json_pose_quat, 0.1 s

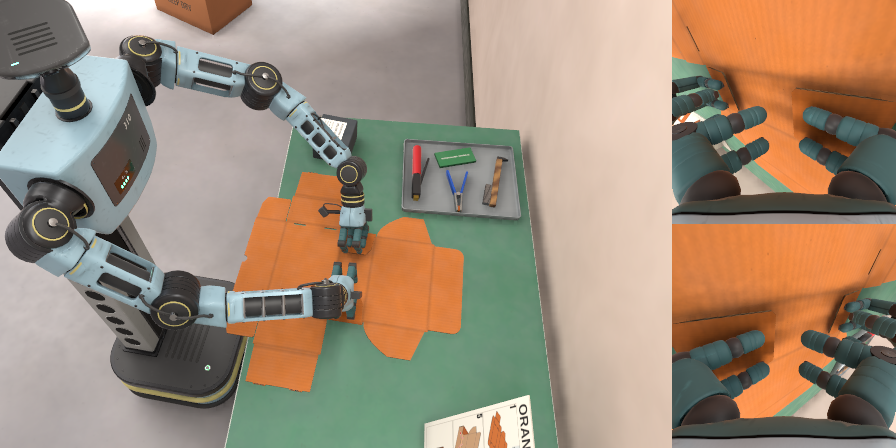R 603 -37 24, 14 59 -80, -11 81 58, 31, tips 18 -24 110, 19 23 109, -19 23 109, -19 -23 109. L 601 68 23, 14 -59 -80, 10 81 -58, 31, tips 18 24 109, 19 -23 109, -19 -23 109, -19 23 109. Base. Camera 688 -662 1220, -10 56 -82, 98 18 0
{"right": {"position": [0.603, -0.037, 0.024], "rotation": [0.082, -0.031, 0.947, 0.309], "gripper": 0.031, "thumb": [0.018, -0.024, 0.110], "index": [0.019, 0.023, 0.109], "middle": [-0.019, 0.023, 0.109], "ring": [-0.019, -0.023, 0.109]}, "left": {"position": [0.601, 0.068, 0.023], "rotation": [0.082, 0.025, 0.948, -0.308], "gripper": 0.031, "thumb": [0.018, 0.024, 0.109], "index": [0.019, -0.023, 0.109], "middle": [-0.019, -0.023, 0.109], "ring": [-0.019, 0.023, 0.109]}, "base": [0.000, 0.000, 0.000]}

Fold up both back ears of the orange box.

{"right": {"position": [0.597, -0.060, 0.065], "rotation": [0.082, -0.030, 0.948, 0.305], "thumb": [0.019, -0.024, 0.110]}, "left": {"position": [0.594, 0.089, 0.064], "rotation": [0.085, 0.023, 0.949, -0.302], "gripper": 0.030, "thumb": [0.018, 0.024, 0.110], "ring": [-0.019, 0.024, 0.110]}}
